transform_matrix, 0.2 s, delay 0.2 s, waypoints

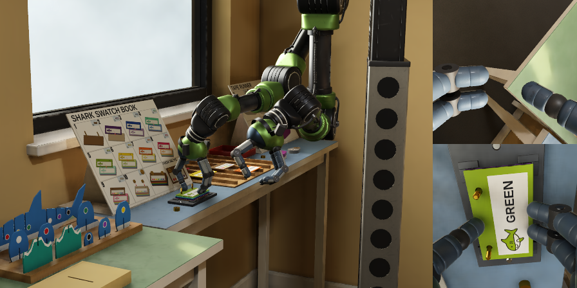R 429 292 797, -2 0 -100, -96 27 2, 39, tips 0 -28 145, 12 28 147, -12 28 147. L 198 641 908, 14 50 -85, 87 35 34, 27, tips 0 23 129, 12 -22 131, -12 -22 131. Base. Camera -15 2164 1270, 19 -97 -18, -98 -20 0
right matrix: -0.274 -0.961 -0.022 0.429 -0.962 0.274 0.003 0.292 0.003 0.022 -1.000 0.797; gripper: 0.039; thumb: 0.000 -0.028 0.145; index: 0.012 0.028 0.147; middle: -0.012 0.028 0.147
left matrix: -0.468 0.873 0.138 0.198 0.792 0.346 0.504 0.641 0.392 0.345 -0.853 0.908; gripper: 0.027; thumb: 0.000 0.023 0.129; index: 0.012 -0.022 0.131; middle: -0.012 -0.022 0.131
base: 0.000 0.000 0.000

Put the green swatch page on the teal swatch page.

right matrix: -0.274 -0.962 -0.021 0.429 -0.962 0.274 0.004 0.293 0.002 0.021 -1.000 0.797; gripper: 0.044; thumb: 0.000 -0.032 0.145; index: 0.012 0.031 0.147; middle: -0.012 0.031 0.147
left matrix: -0.464 0.874 0.143 0.197 0.795 0.340 0.502 0.641 0.391 0.346 -0.853 0.908; gripper: 0.028; thumb: 0.000 0.023 0.130
